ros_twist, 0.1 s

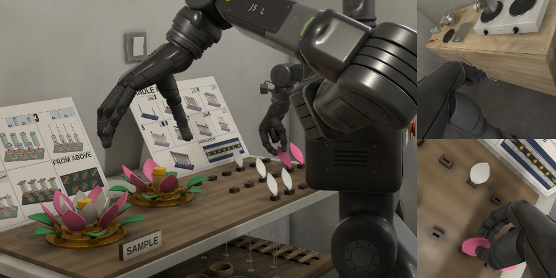R 314 -630 76, -41 16 -90, 85 -29 -44, 14, tips 15 32 124, 24 61 125, 6 62 126, -10 40 66, -21 39 60. L 242 422 317, 0 0 -100, -87 -50 0, 96, tips 15 12 123, 21 -106 124, 4 -106 125, -13 -107 122, -28 -104 102. Base. Camera -193 1332 504, 34 -92 -19, -94 -34 -3

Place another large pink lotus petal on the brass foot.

right_twist: {linear: {x: 0.002, y: 0.000, z: -0.006}, angular: {x: 0.00, y: 0.00, z: 0.00}}
right_gripper: {position: 0.014}
right_thumb: {thumb_x: 0.000, thumb_y: 0.000, thumb_z: 0.000}
right_index: {index_x: 0.000, index_y: 0.000, index_z: 0.000}
right_middle: {middle_x: 0.000, middle_y: 0.000, middle_z: 0.000}
right_ring: {ring_x: 0.000, ring_y: 0.000, ring_z: 0.000}
right_little: {little_x: 0.000, little_y: 0.000, little_z: 0.000}
left_twist: {linear: {x: 0.000, y: 0.000, z: 0.000}, angular: {x: 0.00, y: 0.00, z: 0.00}}
left_gripper: {position: 0.096}
left_thumb: {thumb_x: 0.000, thumb_y: 0.000, thumb_z: 0.000}
left_index: {index_x: 0.000, index_y: 0.000, index_z: 0.000}
left_middle: {middle_x: 0.000, middle_y: 0.000, middle_z: 0.000}
left_ring: {ring_x: 0.000, ring_y: 0.000, ring_z: 0.000}
left_little: {little_x: 0.000, little_y: 0.000, little_z: 0.000}
cmd_vel: {linear: {x: 0.000, y: 0.000}, angular: {z: 0.00}}
